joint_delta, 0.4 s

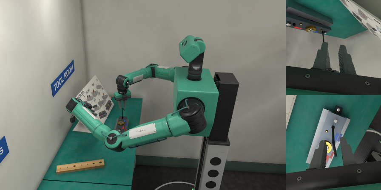R joints 63 56 -67 121 -107 101 118, 490 -279 166, 3 -9 -100, -84 -54 3, 26. L joints 64 2 -53 55 -83 88 81, 654 -120 195, -36 -68 -64, 67 -67 33, 22. Torso joints 674. Base. Camera 247 1253 1071, 6 -88 -46, -100 -8 3

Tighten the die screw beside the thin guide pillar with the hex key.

R481502490496475478495500 B500500500
